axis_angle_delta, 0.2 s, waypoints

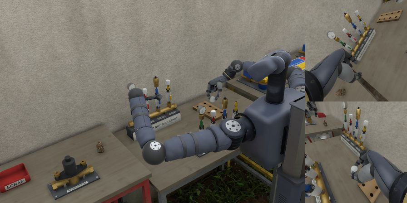R 535 -83 189, -27 42 -87, 81 58 3, 11, tips 15 28 124, 15 64 125, 7 45 62, -11 42 56, -22 42 51. L 501 393 254, 0 0 -100, -86 50 0, 17, tips 15 -24 124, 15 -69 125, 6 -43 74, -10 -40 66, -21 -39 60. Base. Camera -756 1034 1173, 75 -42 -50, -53 -85 -8

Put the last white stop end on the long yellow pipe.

right position: -8.6 -2.7 4.5; rotation: 0.00 0.02 1.00 15.7; gripper: 0.0; thumb: 0.1 1.3 -0.3; index: 0.2 -1.2 -0.3; middle: 0.0 0.0 0.0; ring: 0.1 0.0 0.0; little: 0.0 0.0 0.0
left position: -0.1 -0.1 -0.1; rotation: -0.07 0.83 -0.55 0.5; gripper: 1.6; thumb: 0.0 0.0 0.0; index: 0.0 0.0 0.0; middle: 0.0 0.0 -0.1; ring: 0.0 0.0 0.0; little: 0.0 0.0 -0.1
base: 0.0 0.0 0.0
